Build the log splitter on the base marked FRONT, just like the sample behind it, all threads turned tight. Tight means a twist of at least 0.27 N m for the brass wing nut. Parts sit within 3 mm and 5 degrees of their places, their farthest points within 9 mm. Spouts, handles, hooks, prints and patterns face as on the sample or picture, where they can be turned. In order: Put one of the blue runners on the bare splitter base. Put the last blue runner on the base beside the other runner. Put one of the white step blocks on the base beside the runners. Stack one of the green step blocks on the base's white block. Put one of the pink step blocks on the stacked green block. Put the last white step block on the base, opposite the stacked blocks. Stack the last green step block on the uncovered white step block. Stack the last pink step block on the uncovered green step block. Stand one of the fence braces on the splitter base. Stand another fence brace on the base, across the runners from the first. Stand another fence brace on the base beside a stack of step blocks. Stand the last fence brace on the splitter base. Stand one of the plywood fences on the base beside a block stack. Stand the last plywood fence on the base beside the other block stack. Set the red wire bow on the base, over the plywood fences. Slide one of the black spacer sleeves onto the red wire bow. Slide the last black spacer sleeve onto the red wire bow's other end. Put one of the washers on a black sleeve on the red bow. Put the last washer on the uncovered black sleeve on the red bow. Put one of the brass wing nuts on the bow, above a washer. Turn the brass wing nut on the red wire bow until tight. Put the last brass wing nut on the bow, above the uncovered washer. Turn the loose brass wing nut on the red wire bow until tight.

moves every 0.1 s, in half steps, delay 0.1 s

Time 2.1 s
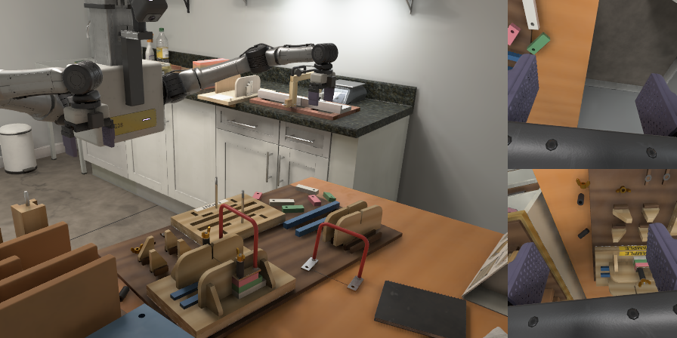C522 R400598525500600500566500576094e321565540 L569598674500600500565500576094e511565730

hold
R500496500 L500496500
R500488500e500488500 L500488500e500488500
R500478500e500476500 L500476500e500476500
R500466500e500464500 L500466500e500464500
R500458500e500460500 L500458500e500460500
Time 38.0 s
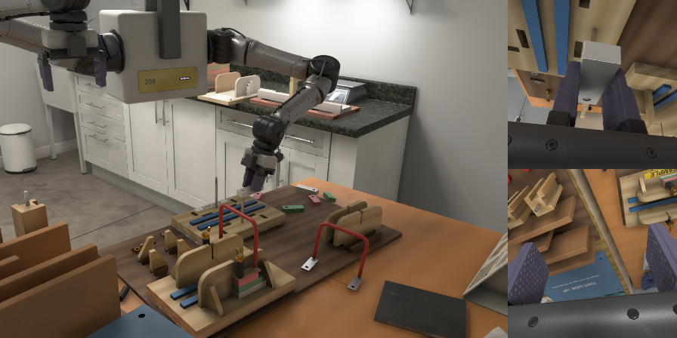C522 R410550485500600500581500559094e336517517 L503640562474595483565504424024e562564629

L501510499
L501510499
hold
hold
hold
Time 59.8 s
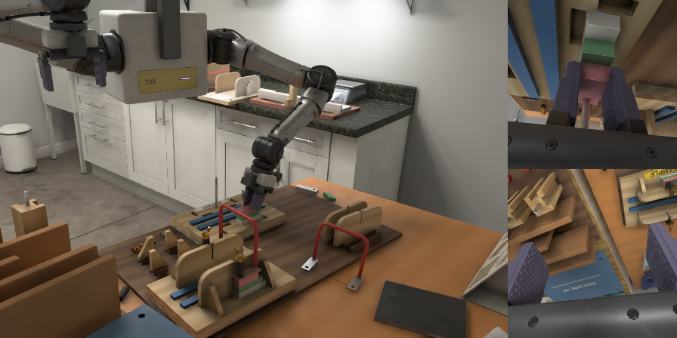C522 R410550484500600500581500559094e336517517 L503655563474594478565500424024e560572629

L500502500500500500509
hold
hold
L500500500
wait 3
L500480500
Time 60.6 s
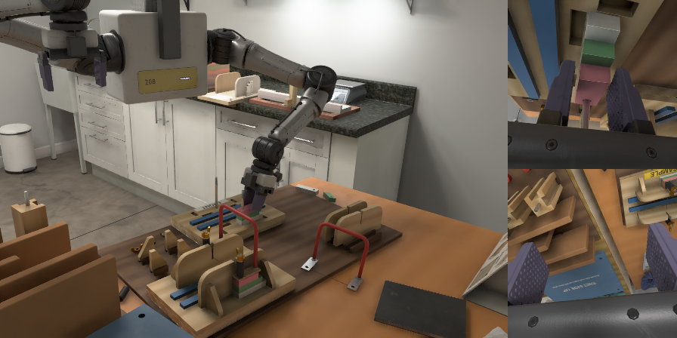C522 R410550484500600500581500559094e336517517 L503655563474594478565500424033e560572629

L503462506500502500500
L521456530504514496500
L539462558508528488508
L554484580509538484500
L560506589511544483500e520466549
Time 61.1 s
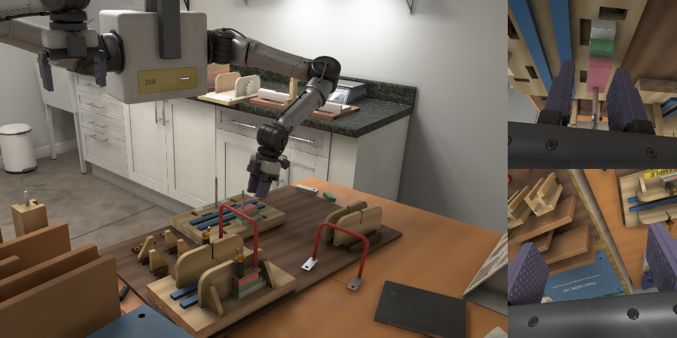C522 R410550484500600500581500559094e336517517 L510646573478596486551499414033e565563637

L561520593511546483500e517470549
L561522590508544480500
L563522591506544479500e514496570
L563522591505544480500e511504582
L564522590502544480500e506510588
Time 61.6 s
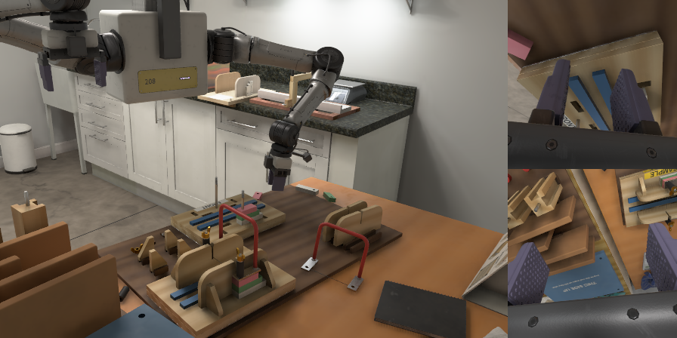C522 R410550484500600500581500559094e336517517 L527652598492600499511500401041e568560654

L564522587501544479500e502510592
L561522587499546477500e496512601
L562522586498546479500e491508604
L562520586495544479500e484504608
L562520586492544479500
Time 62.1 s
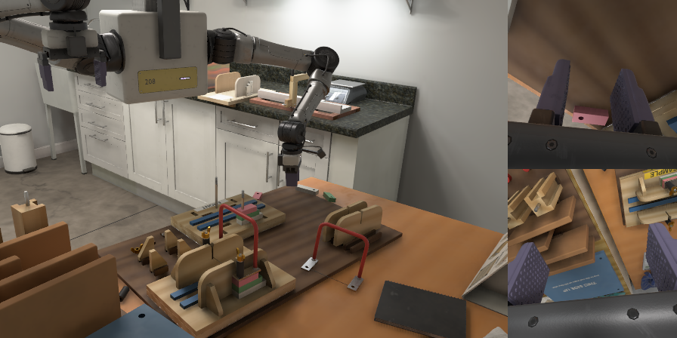C522 R410550484500600500581500559094e336517517 L544658621511599496470500405041e567562681

L559522583492542482500
L555524573494538483500e475492583
L539528552495528487500
L519528529496516493500
L509516508
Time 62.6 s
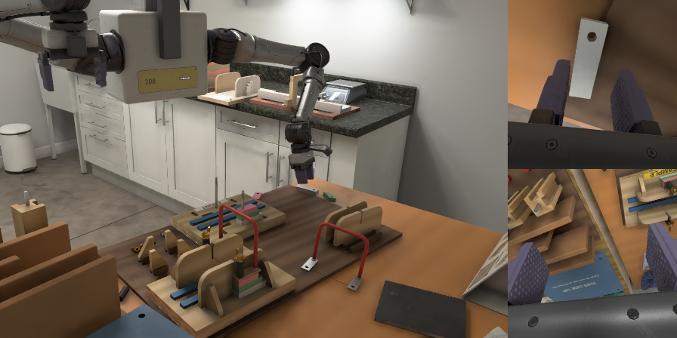C522 R410550485500600500581500559094e336517517 L555664637521597486443500418041e562561698

hold
hold
hold
L500514500
L499528501
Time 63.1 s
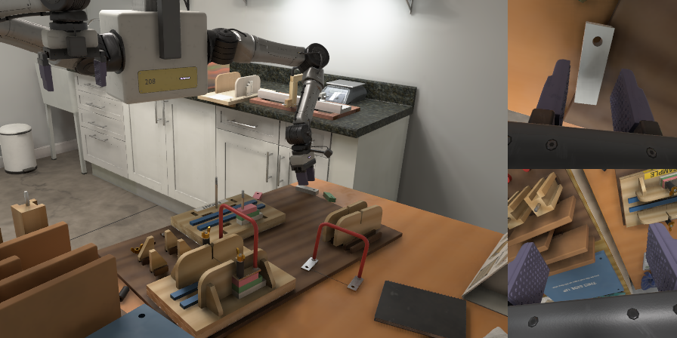C522 R410550485500600500581500559094e336517517 L556666638521597485443500418041e562561698

L497532500
L499528499
L500516500
hold
hold
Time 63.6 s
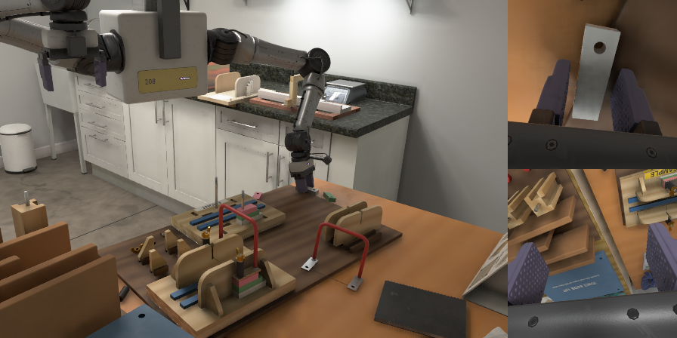C522 R410550484500600500581500559094e336517517 L555672638521597485443500418041e563564695

L501500501500500500460
hold
L500500500
hold
hold
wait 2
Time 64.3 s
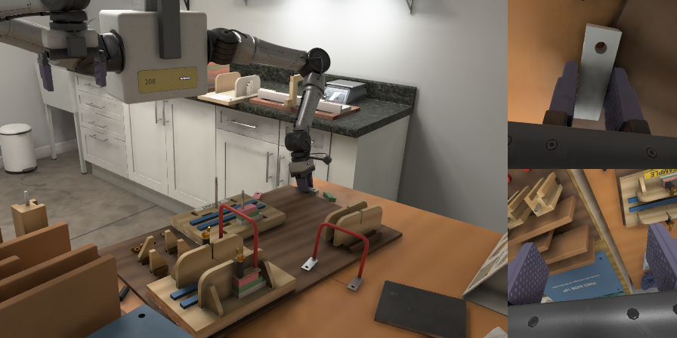C522 R410550484500600500581500559094e336517517 L556672638521597485443500418025e563564695

hold
hold
hold
L496482496500492500500
L488466492500478500500
L477460484500454500500
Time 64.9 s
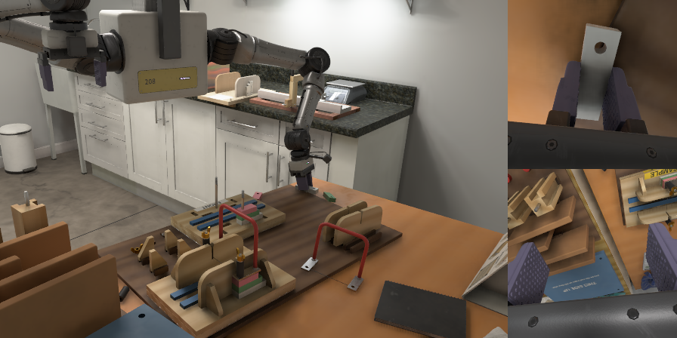C522 R410550484500600500581500559094e336517517 L555668637522597487449500414024e562563696

L462464476499432501500
L454468470499420501500
L452470469500416500500
L452470469500414500500e511520447
L452470469499414501500e508520447
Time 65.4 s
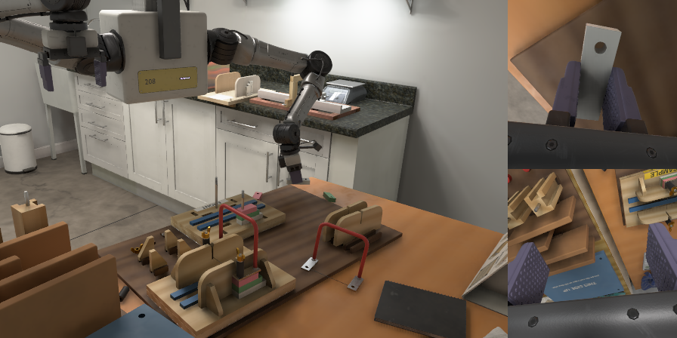C522 R410550484500600500581500559094e336517517 L543659630525597504518499402024e564568687

L452468469499414501500e507518452
L450470472499414501500e503522453
L449470469500414500500e503522456
L449472469500414500500e501520458
L451470468497414500500e499518460
